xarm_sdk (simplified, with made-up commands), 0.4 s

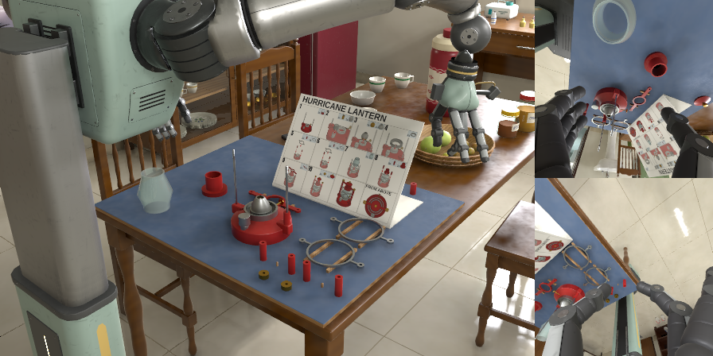R 555 -460 357, -11 7 -99, -52 -85 0, 34, tips 0 -26 145, 23 103 129, 0 25 146, -23 102 129. L 430 269 268, 13 -35 -93, 94 34 0, 104, tips 0 62 145, 23 -60 146, 0 -60 146, -23 -60 146. Base. Camera -565 -949 863, 67 60 -44, 66 -76 -3
right.set_servo_cartesian([554.8, -460.2, 357.2, -179.8, 7.2, -31.5])
right.set_gripper_position(227)
right.move_thumb(0.0, -26.3, 144.6)
right.move_index(23.0, 102.7, 129.0)
right.move_middle(0.0, 25.0, 146.5)
right.move_ring(-23.0, 102.3, 129.0)
left.set_servo_cartesian([429.6, 268.8, 268.3, 179.8, 21.8, 110.0])
left.set_gripper_position(699)
left.move_thumb(0.0, 61.6, 144.6)
left.move_index(23.0, -59.6, 146.3)
left.move_middle(0.0, -59.8, 146.5)
left.move_ring(-23.0, -59.6, 146.3)
base.move(0.0, 0.0, 0.0)

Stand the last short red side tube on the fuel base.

right.set_servo_cartesian([572.5, -489.6, 360.8, -179.8, 4.9, -24.9])
right.set_gripper_position(233)
right.move_thumb(0.0, -26.8, 144.5)
right.move_middle(0.0, 25.3, 146.5)
right.move_ring(-23.0, 101.9, 129.6)
left.set_servo_cartesian([429.7, 268.6, 268.7, 179.9, 21.8, 110.1])
left.set_gripper_position(701)
left.move_thumb(0.0, 62.3, 144.6)
left.move_index(23.0, -59.6, 146.2)
left.move_middle(0.0, -60.1, 146.4)
left.move_ring(-23.0, -59.7, 146.1)
base.move(0.0, 0.1, 0.0)
